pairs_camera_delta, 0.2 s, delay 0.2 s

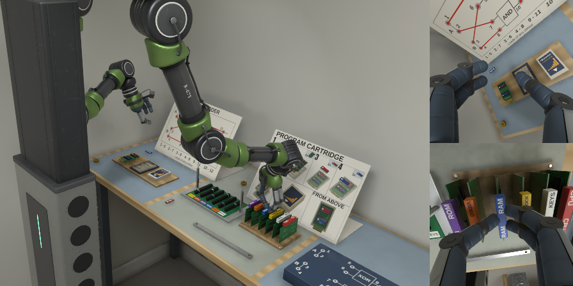R 193 227 1624, 0 93 36, 70 26 -66, 5, tips 0 -11 144, 12 12 146, -12 12 146. L -276 -113 1892, 33 47 82, 10 85 -52, 37, tips 0 28 146, 12 -26 147, -12 -26 147. Base. Camera 1754, 5 -91 -41

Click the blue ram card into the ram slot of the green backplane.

R: position x=+0 y=-22 z=-8 rotation rx=+0.8 ry=+0.5 rz=-1.0 grip=-5 thumb thumb_x=+0 thumb_y=+31 thumb_z=-20 index index_x=+0 index_y=-28 index_z=-15 middle middle_x=+0 middle_y=-28 middle_z=-15 | L: position x=+0 y=+0 z=+0 grip=-1 thumb thumb_x=+0 thumb_y=+0 thumb_z=+0 index index_x=+0 index_y=+0 index_z=+0 middle middle_x=+0 middle_y=+0 middle_z=+0 | base forward=+0 left=+0 turn_left=+0.0
